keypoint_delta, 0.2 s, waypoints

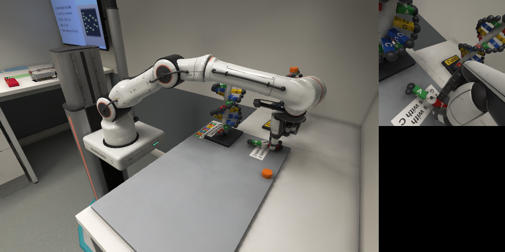R 326 435 641, -3 100 2, 35 0 94, 4, tips 21 46 176, 23 79 178, 10 63 90, -14 59 80, -31 59 73. Base. Camera 1373, 0 48 88, 100 1 0

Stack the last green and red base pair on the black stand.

R500476500501500504498500495t503518495i503483494m500501499r500501499l500500499 B500500500
